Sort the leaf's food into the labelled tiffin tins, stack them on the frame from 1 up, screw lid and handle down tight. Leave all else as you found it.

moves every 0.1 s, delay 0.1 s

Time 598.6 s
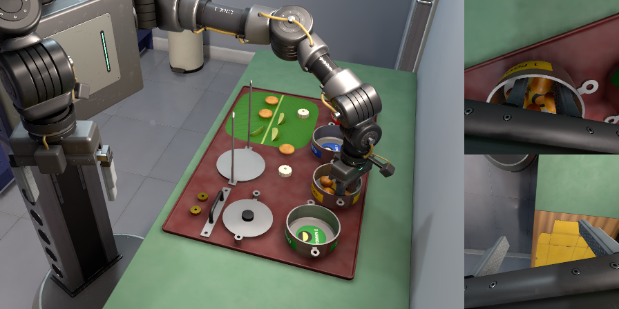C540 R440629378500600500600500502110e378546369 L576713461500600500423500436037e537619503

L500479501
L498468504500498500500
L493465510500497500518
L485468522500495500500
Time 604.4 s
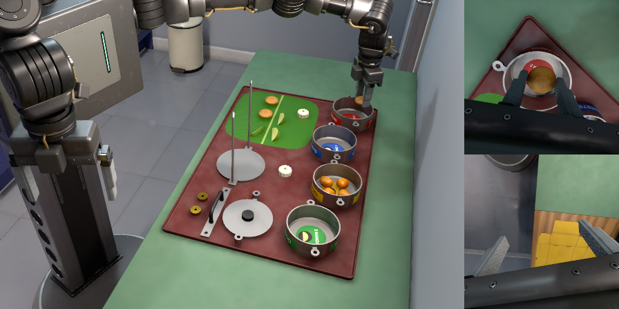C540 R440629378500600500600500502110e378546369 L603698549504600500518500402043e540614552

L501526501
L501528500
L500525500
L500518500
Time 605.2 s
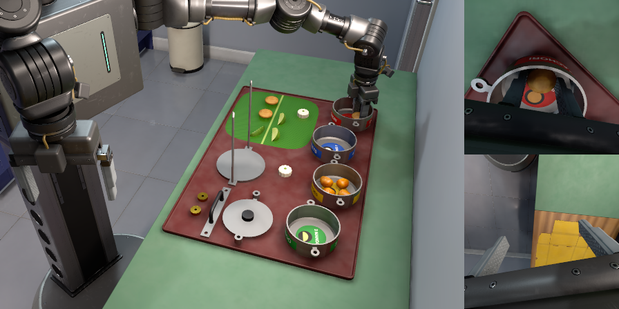C540 R440629378500600500600500502110e378546369 L603713549504600500517500401044e541624548

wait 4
L500500500
hold
hold
L500490500
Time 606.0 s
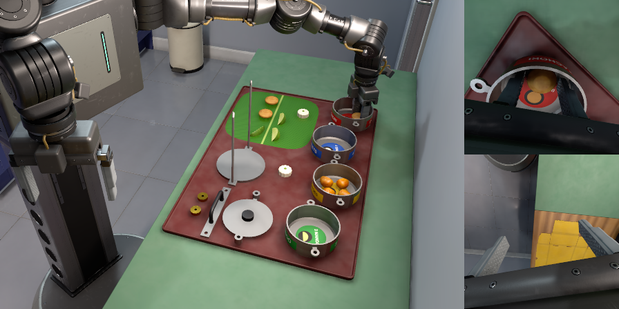C540 R440629378500600500600500502110e378546369 L603713549504600500517500401051e540624548

L499480500
L495471502500499500500
L488468504500498500505
L475473510500495501500
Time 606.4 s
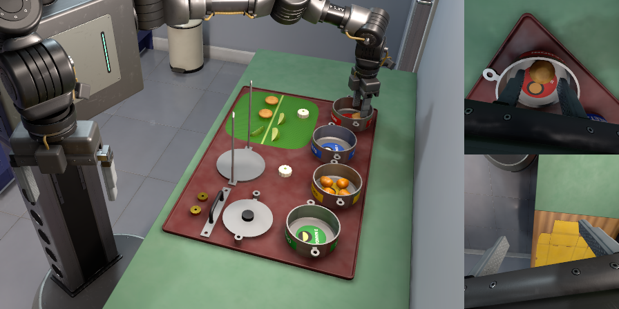C540 R440629378500600500600500502110e378546369 L601702550504600501519500402051e539616556

L461479515500491501500e479480563
L452488519499489501500e472489565
L448494519499489501500
L447500520499489502500
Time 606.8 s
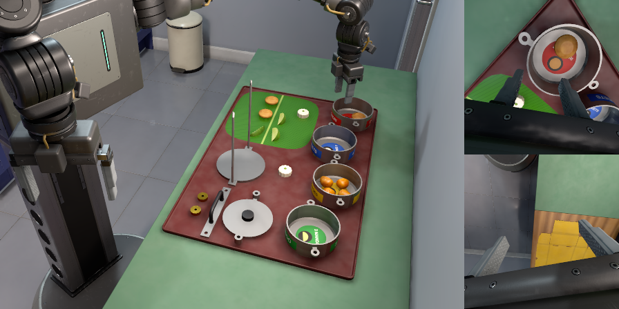C540 R440629379500600500600500502110e378546369 L583697557503600501532499405056e529611582

L448501519500488502500
L448504519500488502500
L448505519499488502500
L448506520499488502500
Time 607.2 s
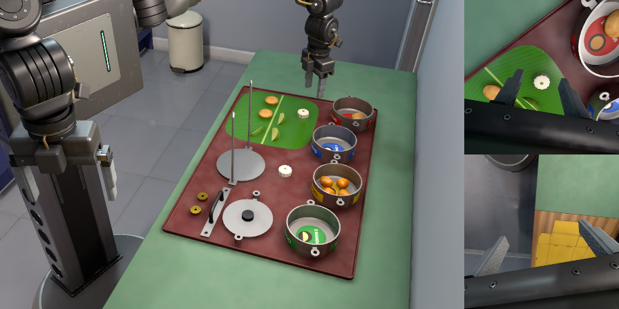C540 R440629378500600500600500502110e378546369 L563697564502600500547499412056e516615600

L447508520500488502500
L450509518500489501500
L453510517500490501500e466502526
L464510513500492501500e475495518
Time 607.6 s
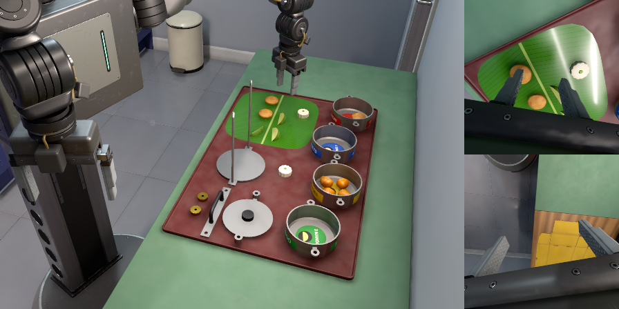C540 R440629379500600500600500502110e378546369 L542701572501600500560500420056e500618612

L477509509500495502500e486492510
L489506504e494495504
hold
hold
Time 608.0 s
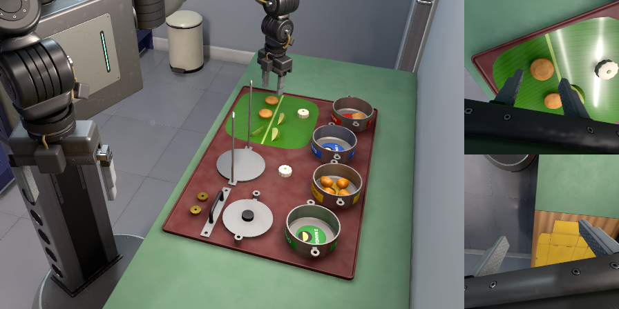C540 R440629378500600500600500502110e378546369 L536703575500600500564501423056e497616615

hold
hold
L500507500
L500513500e503496499
L500519500
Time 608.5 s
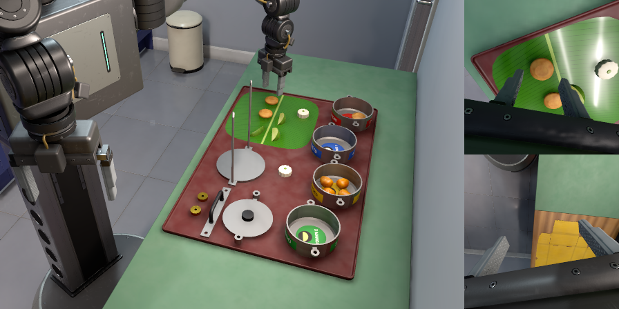C540 R440629378500600500600500502110e378546369 L536705575499600501564501423056e497616614

L500521500499500499497
L500520500499500499496
L499514500
L499508500500500500497
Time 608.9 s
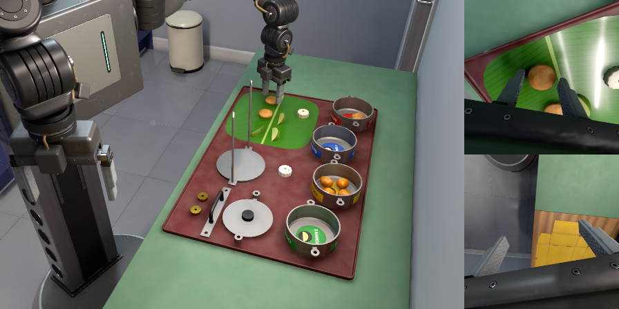C540 R440629378500600500600500502110e378546369 L536713575500600500564500423052e499616613

hold
L500500500500500500497
hold
L500499500500500500497
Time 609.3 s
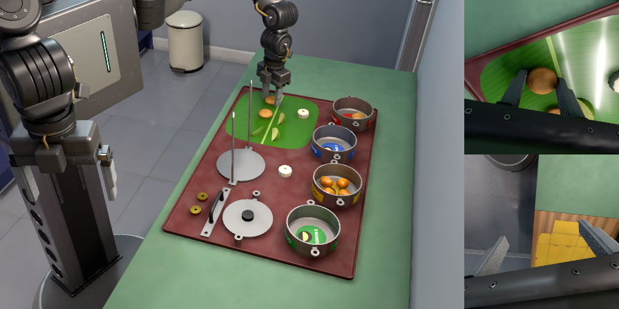C540 R440629378500600500600500502110e378546369 L536714575500600500564500423046e499616613

hold
hold
hold
L500491500500500500497
L500481498500499500496
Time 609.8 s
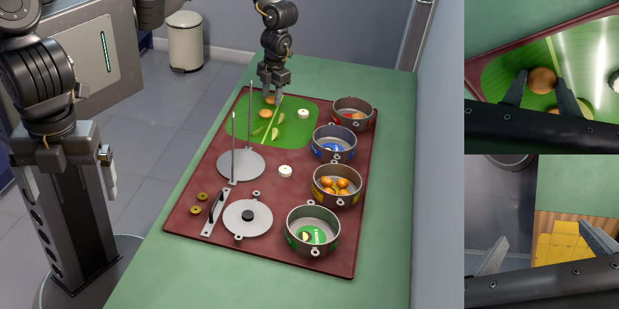C540 R440629378500600500600500502110e378546369 L536714575500600500564500423043e499615613

L502475492500497500509
L504475482500495500509
L509479468500493500500
L512483455500491500500
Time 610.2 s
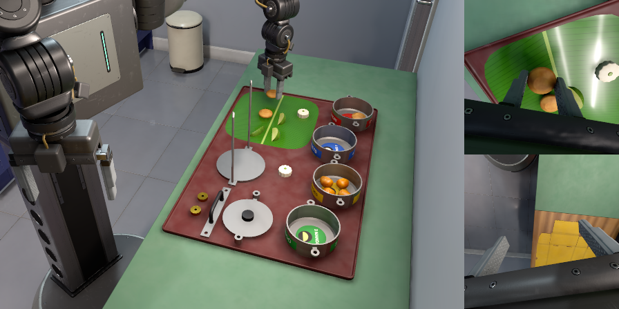C540 R440629379500600500600500502110e378546369 L537704570500600500568499426043e502615612

L514488449501491500500
L514490447501492500500
L514492446500492500500
L515493447500493500500
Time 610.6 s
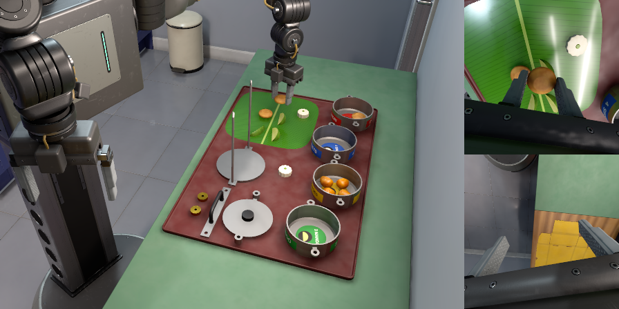C540 R440629378500600500600500502110e378546369 L543699549500600500576500435043e517617598

L518494448500493500500e535498457
Re500500500 L522493450499493500500e532491455
Re500500500 L530492457499492500500e527485456
L537492468500493500500e521482459
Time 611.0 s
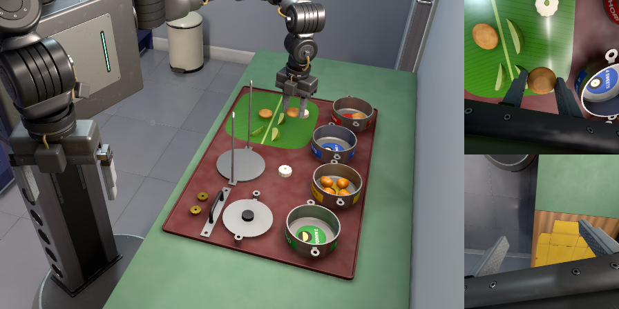C540 R440629378500600500600500502110e378546369 L551697528500600500583500444043e530614580

L544493485500494500500e515480468
L548494503500496499500e509480477
L548495520e504482487
L546496530
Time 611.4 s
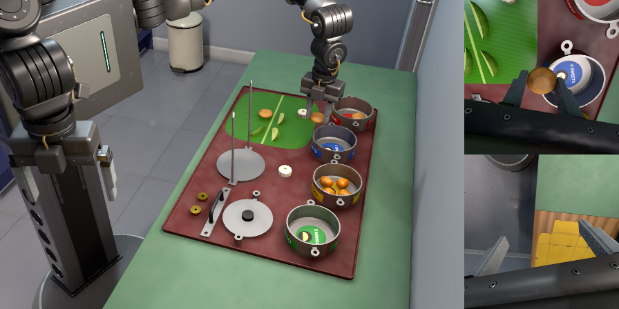C540 R440629378500600500600500502110e378546369 L569694524500600500587500450043e535606569

L544498535
L542501535
L537504531
L530507524
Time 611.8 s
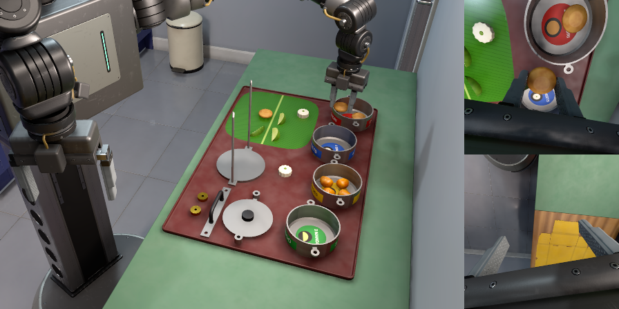C540 R440629379500600500600500502110e378546369 L587693537500600499587500450043e537606564

L517510515
L507510507
L500507503
hold
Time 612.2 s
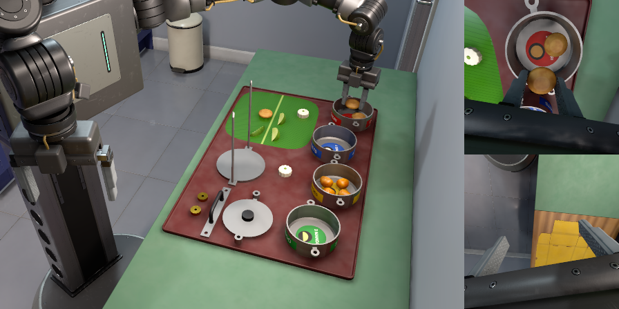C540 R440629378500600500600500502110e378546369 L594697542500600500587500450043e538609560

hold
hold
L499507499
L499515499500500501500
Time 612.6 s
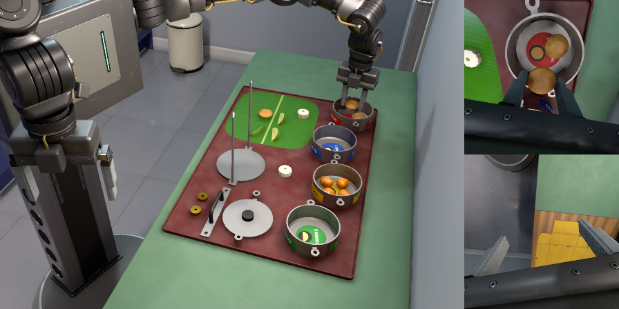C540 R440629378500600500600500502110e378546369 L594697542501600500587500450043e538610561

L499524499
L500528500
L500527500
L500522500
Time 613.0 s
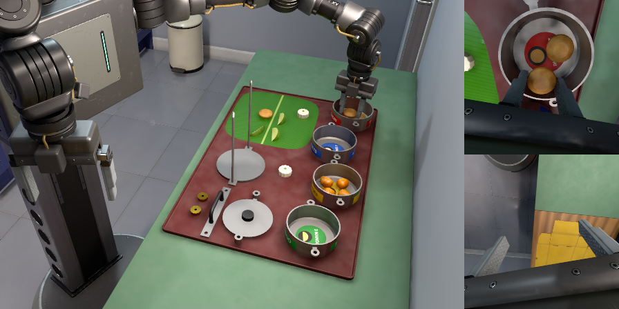C540 R440629378500600500600500502110e378546369 L593707542499600500587501450043e539616558

L499515500
L499509500500500500510
L500503500500500500508
hold
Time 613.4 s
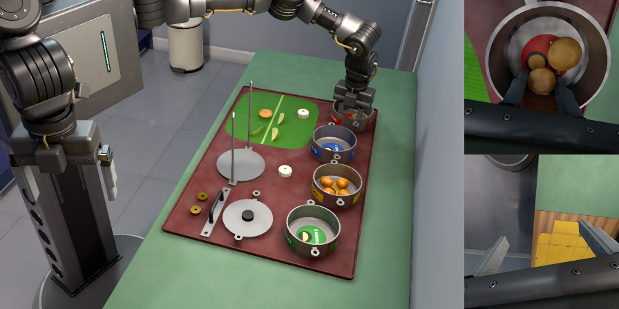C540 R440629378500600500600500502110e378546369 L593713542499600500587501450049e539618557

L500500500
hold
hold
hold
L500491500
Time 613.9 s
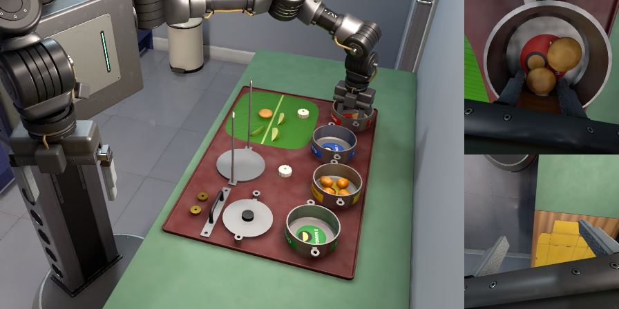C540 R440629378500600500600500502110e378546369 L593713542500600500587500450051e539618557

L499480500
L497467500500501500500
L492460502500503500506
L480462504500507500500
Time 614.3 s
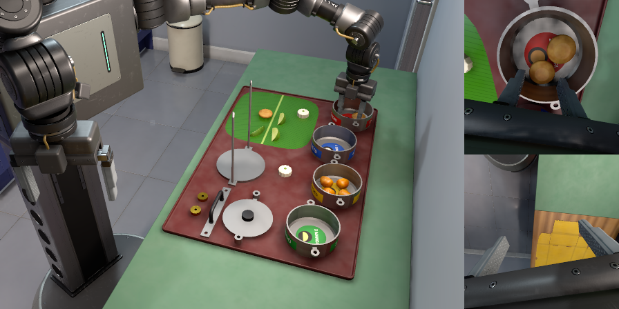C540 R440629378500600500600500502110e378546369 L592701542500600500586500448051e538612562

L468470507500511500500
L457481509500515500500
L451490511500517500500
L449499511500518501500
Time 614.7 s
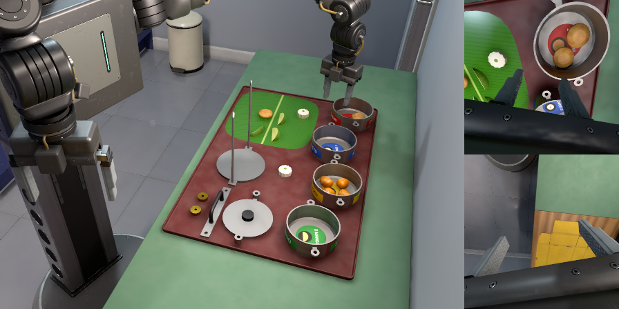C540 R440629379500600500600500502110e378546369 L577693546501600500574500433057e530608580

L448504511500518501500
L448508510500518501500
L448510510500518501500
L447511511500519501500
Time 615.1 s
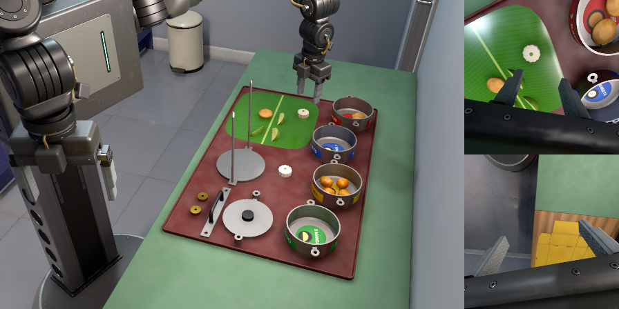C540 R440629378500600500600500502110e378546369 L555695550501600500555500416057e519613595

L449512511500518501500
L451513510499517501500
L456514509499516501500
L466514507500512500500
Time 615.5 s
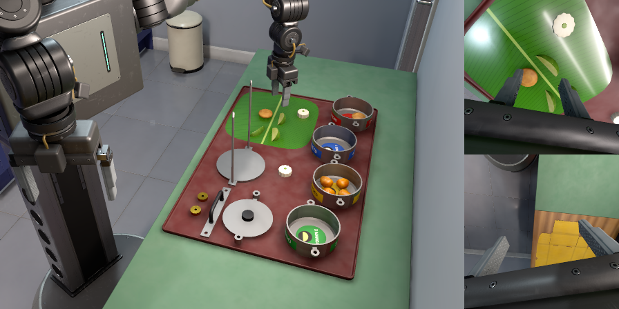C540 R440629378500600500600500502110e378546369 L536700554500600500533500405057e509618606

L479512504500507500500
L490508502
L497503500500501501500
hold
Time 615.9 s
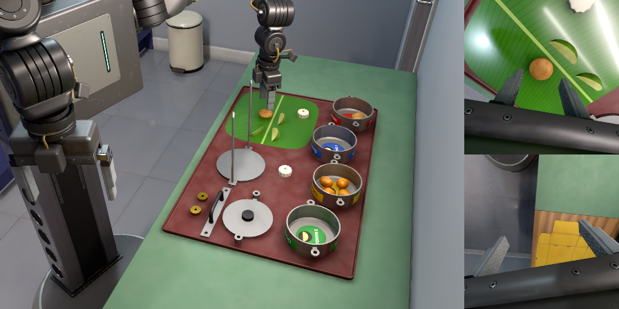C540 R440629378500600500600500502110e378546369 L530704555500600500526500404057e507619608

hold
hold
L500506501
L500513501
L500518501
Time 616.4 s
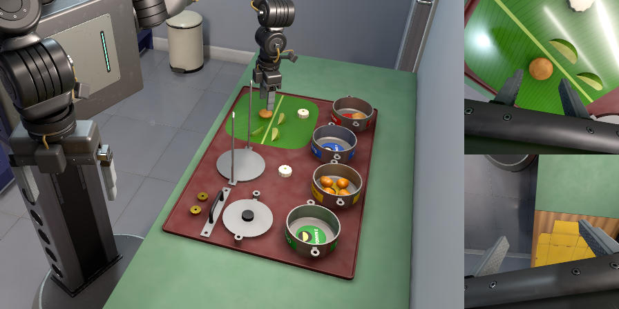C540 R440629378500600500600500502110e378546369 L530705555500600500526500403057e507619607

L500520501500500500497
L500518501500500500496
L500515501
L500508500499500499497
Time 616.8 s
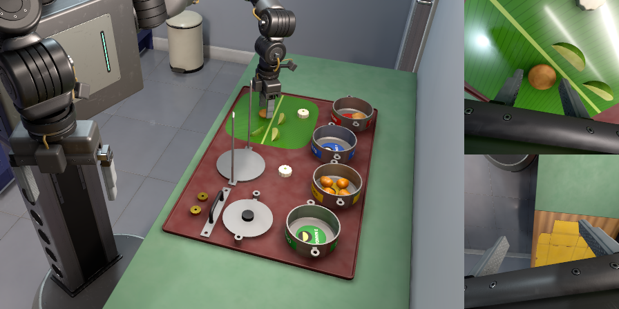C540 R440629378500600500600500502110e378546369 L530713556499600500526500404053e509619606

hold
L499500500500500500497
L500499500
L500499500500500500497
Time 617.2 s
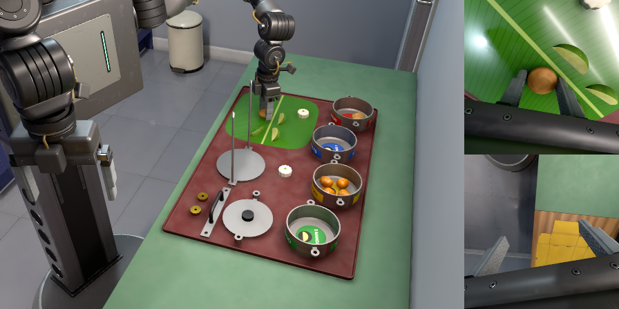C540 R440629379500600500600500502110e378546369 L530714556500600500526500404047e509619606

hold
L500500500500500500497
hold
hold
hold
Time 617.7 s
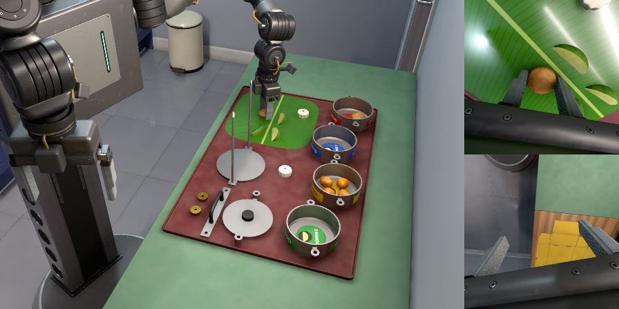C540 R440629378500600500600500502110e378546369 L530714556500600500526500404043e509619606

L500491500
L501482500500501500500
L506476499500506500500
L513476499500512500500
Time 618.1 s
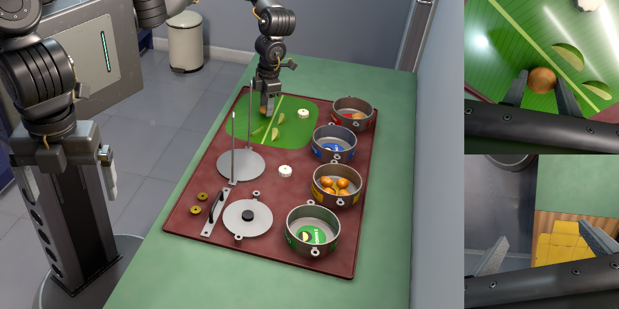C540 R440629379500600500600500502110e378546369 L531708556500600500523500403043e508619607

L527478499500518500500
L540481498500523500500
L549484498500525500500
L552487498500526500500
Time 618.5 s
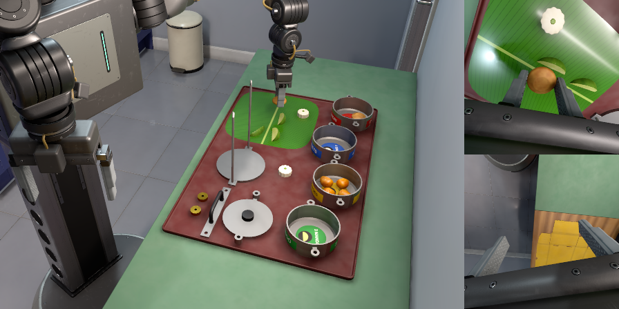C540 R440629378500600500600500502110e378546369 L546700555500600499493499400043e513616603

L551489498501525500500
L552490498501524499500
L552492498500524499500
Re499500500 L553493498500524499500e525488466
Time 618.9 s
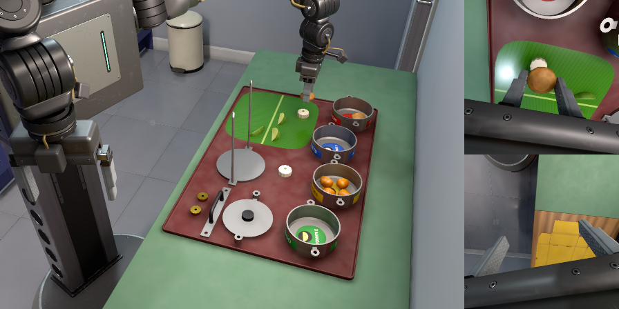C540 R440629378500600500600500502110e378546369 L567696554500600500460499409043e523613591

L552494498500525499500
L552494498501525499500
L544499499501523499500
L535503499501519499500
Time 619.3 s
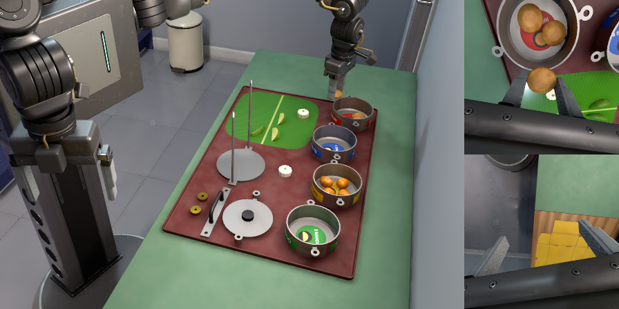C540 R440629378500600500600500502110e377546369 L587694553500600500431499427043e533609574

L520507501500512499500
L508508501500506500500
L501506501
hold
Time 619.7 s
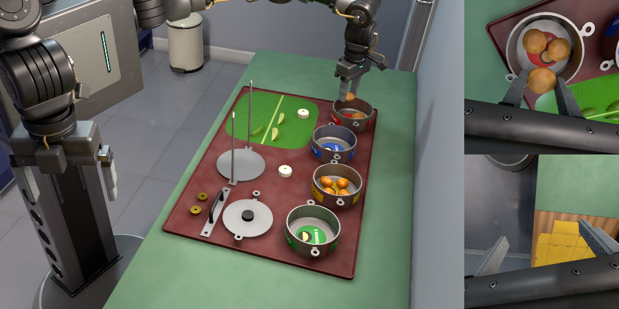C540 R440629379500600500600500502110e378546369 L592697553499600500423499436043e536611567

L500500500501500499500
hold
hold
hold
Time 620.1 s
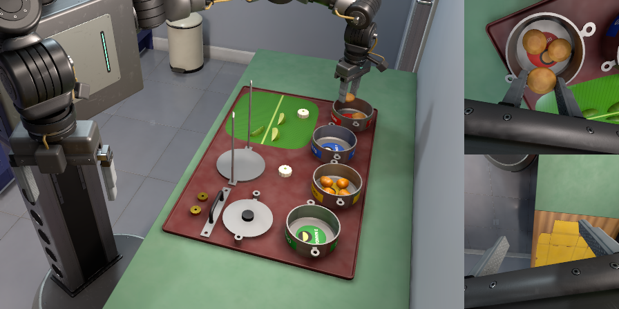C540 R440629378500600500600500502110e378546369 L592697553500600500423500436043e536611568

L500507501499500500500
L500515501
L499524502
L500528500
L500527500
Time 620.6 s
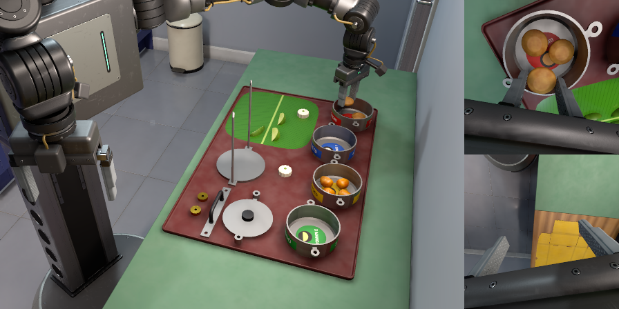C540 R440629378500600500600500502110e378546369 L592704554500600500423500436043e536615567

L500522499
L500515500
L499509500500500500508
hold
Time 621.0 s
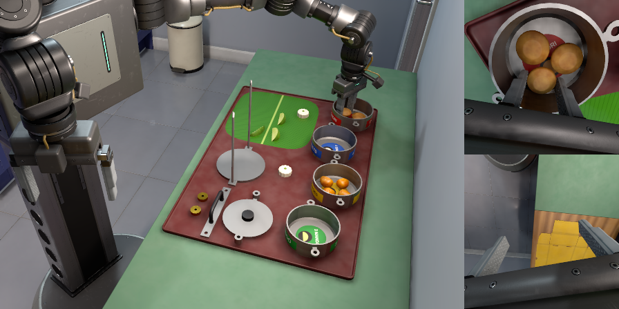C540 R440629378500600500600500502110e378546369 L592712554500600500423500436043e537619565

L500501500
hold
hold
hold
L499490500
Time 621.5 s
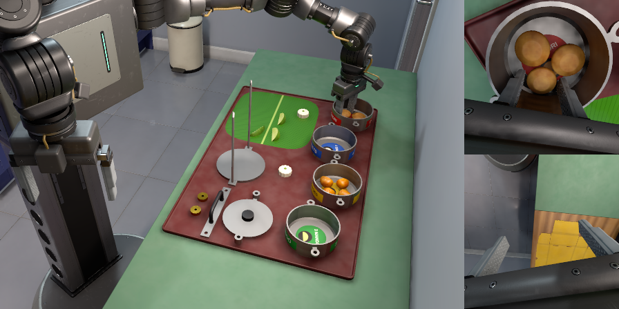C540 R440629378500600500600500502110e378546369 L592713554500600500423500436051e537619565

L499480500500499500500
L497469500500495500500
L492464500500491500500
L480468501500486500500
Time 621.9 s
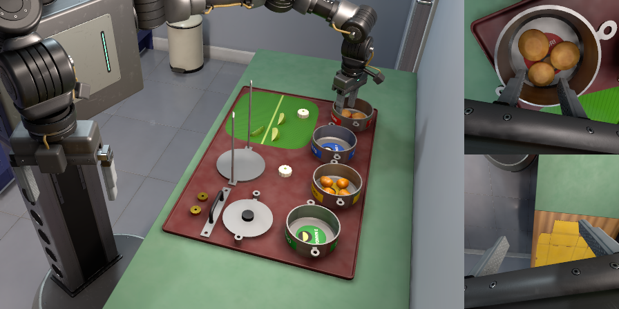C540 R440629378500600500600500502110e378546369 L592704554500600500426500432051e535613570

L469480503500483500500
L458493504500482500500
L452502504500482501500
L450509504500482501500
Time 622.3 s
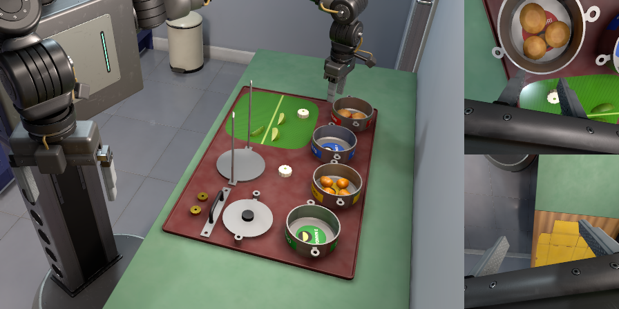C540 R440629378500600500600500502110e378546369 L578697555501600500444500417051e526613586

L453513503500483501500
L465515502500487501500
L479514501500491501500
L491509500500495500500
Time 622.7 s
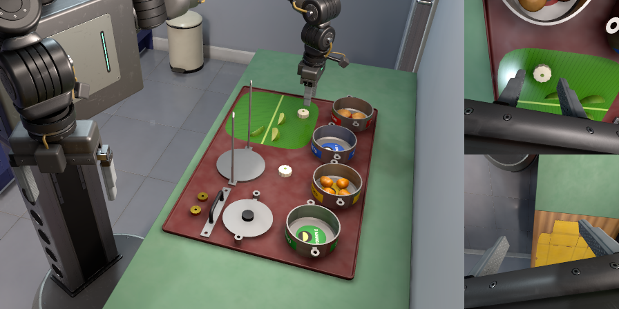C540 R440629379500600500600500502110e378546369 L562702556500600500463500407051e520615595

L497504500
hold
hold
hold
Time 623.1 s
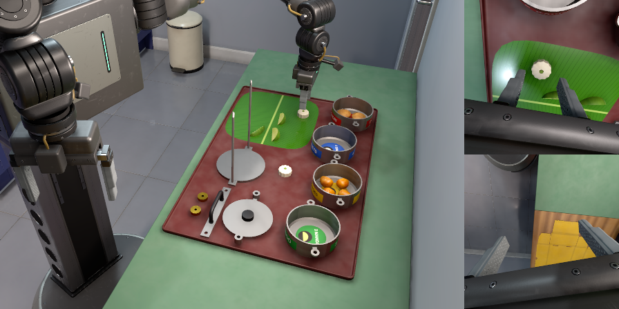C540 R440629378500600500600500502110e378546369 L560704556501600500466500406051e519616596

L500506500500500501500
L500512500
L500518501
L500520500500500500497
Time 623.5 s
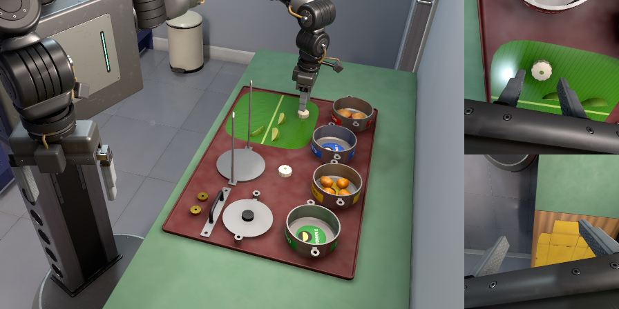C540 R440629378500600500600500502110e378546369 L560707556500600500466500406051e520616595

L499519500
L500515500500500500496
L500508500
L500502500499500500497
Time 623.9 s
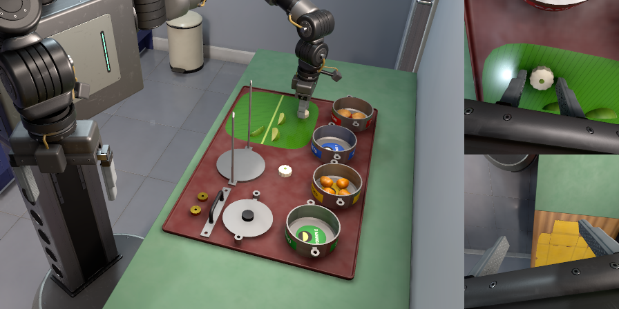C540 R440629378500600500600500502110e378546369 L560714556499600500466500406047e521618593

hold
L500500500500500500497
L500500500
L500500500500500500497
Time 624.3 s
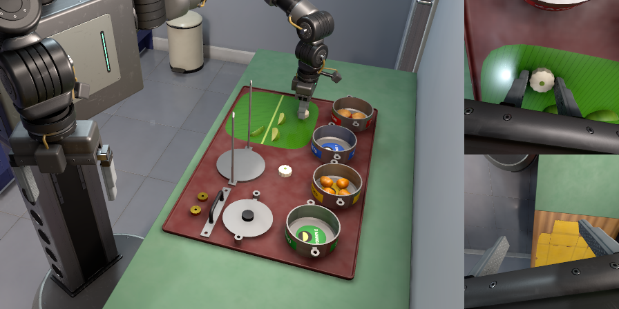C540 R440629379500600500600500502110e378546369 L560714556499600500466500406041e521618593

hold
L499500500500500500497
hold
L500500500500500500497
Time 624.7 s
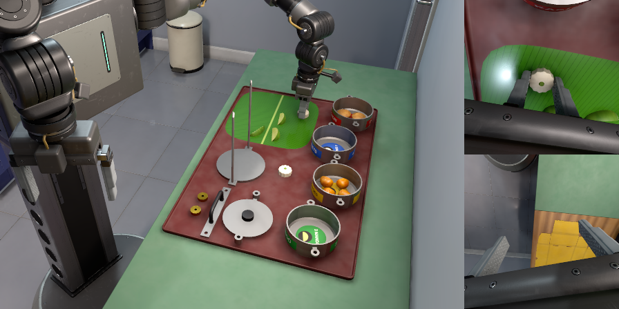C540 R440629378500600500600500502110e378546369 L560714556499600500466500406035e521618593

L500498500
L500490500
L500480499500500500496
Re500500500 L503469493500500500509e500490500
